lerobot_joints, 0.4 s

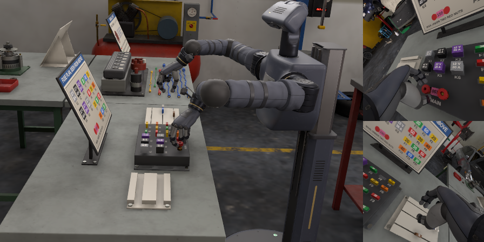R joints 96 78 -86 126 -113 74 -125, 480 -319 983, 0 0 -100, 100 -7 0, 23, tips 14 28 124, 24 66 125, 6 65 125, -10 40 66, -22 39 60. L joints 96 18 -106 117 63 -101 135, 460 57 883, 0 -2 -100, -81 -59 1, 30, tips 15 -24 124, 24 -69 125, 6 -69 125, -10 -40 66, -22 -39 60. Torso joints 629. Base. Camera 657 1615 1554, -12 -93 -35, -99 11 5
{"right_j1.pos": 95.7, "right_j2.pos": 78.3, "right_j3.pos": -86.3, "right_j4.pos": 126.3, "right_j5.pos": -113.2, "right_j6.pos": 74.4, "right_j7.pos": -125.0, "right_grip.pos": 24, "right_thumb_x.pos": 14.5, "right_thumb_y.pos": 27.9, "right_thumb_z.pos": 124.0, "right_index_x.pos": 23.6, "right_index_y.pos": 66.2, "right_index_z.pos": 125.5, "right_middle_x.pos": 6.0, "right_middle_y.pos": 65.4, "right_middle_z.pos": 124.8, "right_ring_x.pos": -9.7, "right_ring_y.pos": 40.1, "right_ring_z.pos": 66.1, "right_little_x.pos": -21.5, "right_little_y.pos": 38.8, "right_little_z.pos": 59.8, "left_j1.pos": 96.3, "left_j2.pos": 18.2, "left_j3.pos": -105.8, "left_j4.pos": 116.9, "left_j5.pos": 62.9, "left_j6.pos": -100.6, "left_j7.pos": 135.3, "left_grip.pos": 31, "left_thumb_x.pos": 15.1, "left_thumb_y.pos": -24.0, "left_thumb_z.pos": 124.4, "left_index_x.pos": 23.7, "left_index_y.pos": -68.8, "left_index_z.pos": 125.4, "left_middle_x.pos": 6.3, "left_middle_y.pos": -69.2, "left_middle_z.pos": 124.9, "left_ring_x.pos": -9.6, "left_ring_y.pos": -40.1, "left_ring_z.pos": 65.6, "left_little_x.pos": -21.6, "left_little_y.pos": -39.3, "left_little_z.pos": 59.5, "t1.pos": 629.1, "forward.pos": 0.0, "left.pos": 0.0, "turn_left.pos": 0.0}

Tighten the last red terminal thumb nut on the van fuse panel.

{"right_j1.pos": 95.7, "right_j2.pos": 78.4, "right_j3.pos": -86.3, "right_j4.pos": 126.3, "right_j5.pos": -113.1, "right_j6.pos": 74.3, "right_j7.pos": -125.0, "right_grip.pos": 23, "right_thumb_x.pos": 14.6, "right_thumb_y.pos": 27.9, "right_thumb_z.pos": 124.0, "right_index_x.pos": 23.6, "right_index_y.pos": 66.3, "right_index_z.pos": 125.5, "right_middle_x.pos": 6.0, "right_middle_y.pos": 65.4, "right_middle_z.pos": 124.8, "right_ring_x.pos": -9.7, "right_ring_y.pos": 40.1, "right_ring_z.pos": 66.2, "right_little_x.pos": -21.5, "right_little_y.pos": 38.6, "right_little_z.pos": 59.0, "left_j1.pos": 102.5, "left_j2.pos": 5.7, "left_j3.pos": -112.9, "left_j4.pos": 96.4, "left_j5.pos": 95.1, "left_j6.pos": -104.3, "left_j7.pos": 170.5, "left_grip.pos": 21, "left_thumb_x.pos": 15.0, "left_thumb_y.pos": -29.0, "left_thumb_z.pos": 124.4, "left_index_x.pos": 23.7, "left_index_y.pos": -63.8, "left_index_z.pos": 125.4, "left_middle_x.pos": 6.3, "left_middle_y.pos": -65.2, "left_middle_z.pos": 124.9, "left_ring_x.pos": -9.6, "left_ring_y.pos": -40.2, "left_ring_z.pos": 65.3, "left_little_x.pos": -21.4, "left_little_y.pos": -39.3, "left_little_z.pos": 59.6, "t1.pos": 629.3, "forward.pos": -0.1, "left.pos": 0.0, "turn_left.pos": 0.0}
